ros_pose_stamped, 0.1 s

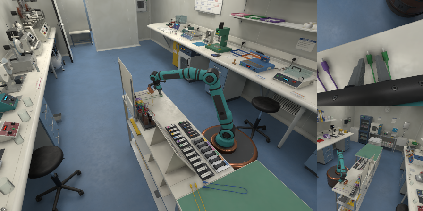R 558 -567 20, -27 0 -96, 0 100 0, 24. Camera 1104 882 981, -28 -76 -59, -94 35 -1
pose: {position: {x: 0.5576, y: -0.5668, z: 0.0197}, orientation: {x: 0.001, y: -0.991, z: 0.000, w: 0.135}}
gripper: {position: 0.0244}

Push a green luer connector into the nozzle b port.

pose: {position: {x: 0.5575, y: -0.5667, z: 0.0136}, orientation: {x: 0.001, y: -0.991, z: -0.001, w: 0.132}}
